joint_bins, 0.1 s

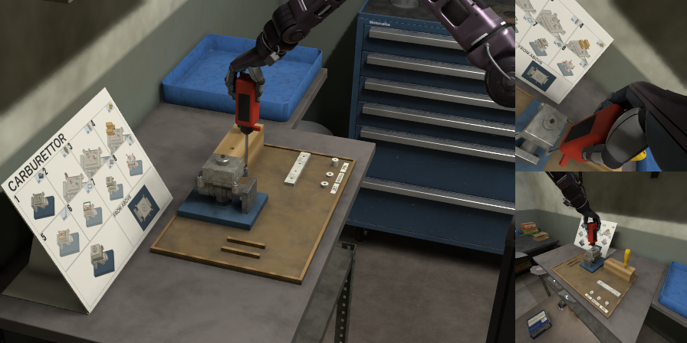R joints 19 134 -97 91 116 -11 51, 31 -702 1187, -3 1 -100, -2 -100 -1, 36, tips 11 13 104, 19 61 105, 3 62 105, -10 64 102, -23 58 92. Torso joints 843. Base. Camera 1508 -36 2002, -78 -34 -53, -40 92 1

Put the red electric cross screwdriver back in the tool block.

130 128 128 128 128 127 126 64 128 128 128 128 128 128 128 128 128 128 128 128 128 128 128 128 128 128 128
